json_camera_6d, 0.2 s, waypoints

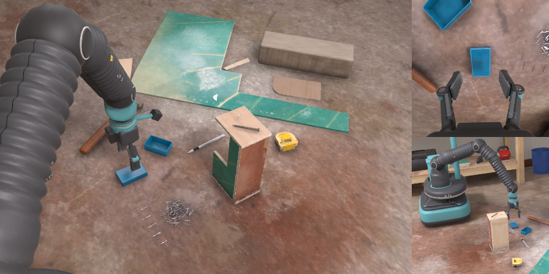R -213 55 1195, -2 70 72, 54 61 -58, 69. Camera 982, 3 -70 -72
{"arm": {"position": [-0.213, 0.055, 1.195], "rotation": [0.841, -0.374, 0.391, 0.541, 0.612, -0.577], "gripper": 0.069}}

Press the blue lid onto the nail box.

{"arm": {"position": [-0.213, 0.056, 1.195], "rotation": [0.846, -0.369, 0.385, 0.533, 0.617, -0.579], "gripper": 0.069}}
